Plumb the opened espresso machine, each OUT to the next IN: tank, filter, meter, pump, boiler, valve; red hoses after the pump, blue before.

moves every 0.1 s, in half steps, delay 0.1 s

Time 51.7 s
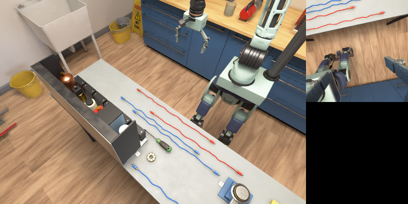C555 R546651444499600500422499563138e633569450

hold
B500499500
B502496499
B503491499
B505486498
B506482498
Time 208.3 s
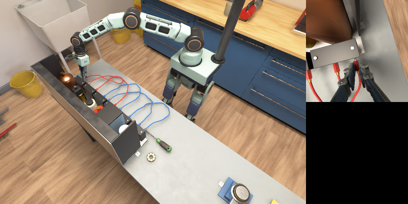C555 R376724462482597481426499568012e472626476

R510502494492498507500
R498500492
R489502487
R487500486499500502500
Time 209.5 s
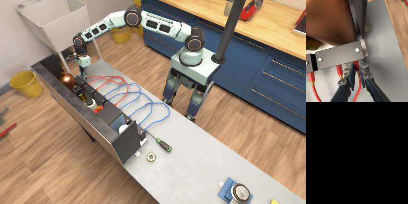C555 R376724459480595478426500567012e472627477

R478496474493500508500
R486498485497502505500
R494500494498502503500
R500502500499500502500
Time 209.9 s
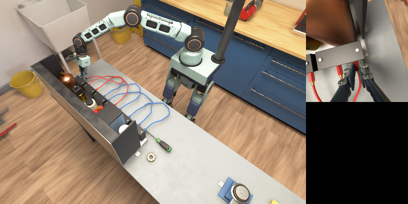C555 R376724459480596478426500567012e472626477

R502502501500500500500
hold
hold
R500500500
R498500499499500502516
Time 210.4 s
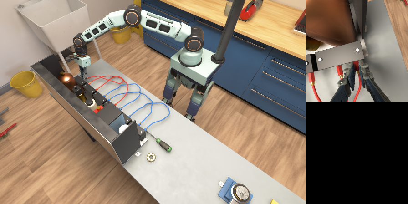C555 R376724459479595478426499568012e472625477

hold
hold
hold
R500498500500500500522
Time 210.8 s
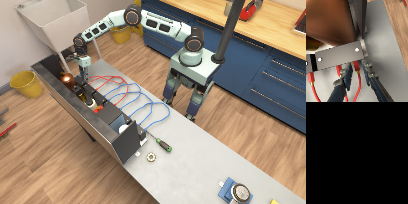C555 R376725459479595478426499568028e472625477

R502492501
R506484506
R513472514
R519460520
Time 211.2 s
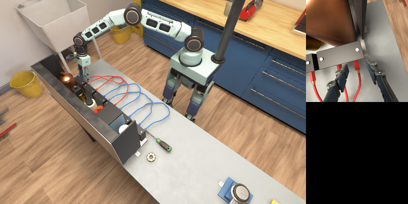C555 R376723460478595478426499568050e473623478

R527448529
R535442536
R541442544
R546444549
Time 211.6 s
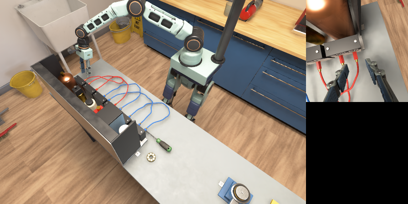C555 R382712466478595478426499568050e479613481

R543454545499498497500
R537462540
R525474528501500498500
R515484518
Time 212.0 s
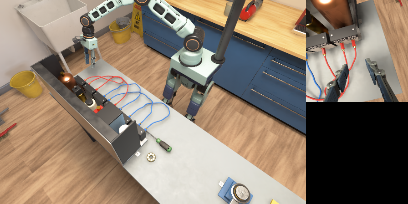C555 R391702475479595478426499567050e487602487

R507492508501500498500
R502498504
hold
hold
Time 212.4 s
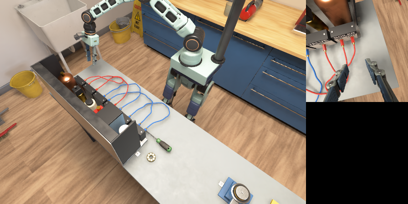C555 R393700478479595479426499567050e489600487

hold
hold
hold
hold
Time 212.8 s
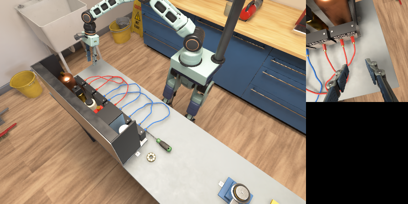C555 R393700478479595479426499567050e489600487

hold
hold
hold
hold
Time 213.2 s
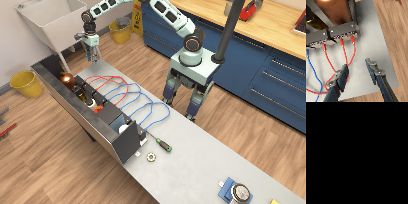C555 R393700478479595479426499567050e489600487

done
